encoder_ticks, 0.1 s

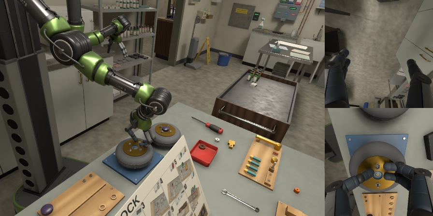R joints -1 38 36 11 -112 17, 599 -195 81, 1 0 -100, 96 -27 1, 18, tips 0 -18 129, 12 17 130, -12 16 130. L joints 63 -8 118 -43 -111 -86, 167 550 194, 4 13 -99, -98 17 -1, 126, tips 0 75 145, 12 -74 147, -12 -74 147. Torso joints 845. Base. Camera 781 -837 648, -14 85 -50, 97 23 12
2041,2484,2456,2176,778,2242,18,0,-18,129,12,17,130,-12,16,130,2766,1961,3395,1562,791,1072,126,0,75,145,12,-74,147,-12,-74,147,845,0,0,2048

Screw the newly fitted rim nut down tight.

1992,2511,2404,1938,792,1884,18,0,-18,129,12,17,130,-12,16,130,2767,1961,3396,1562,791,1071,126,0,75,145,12,-74,147,-12,-74,147,845,0,0,2048
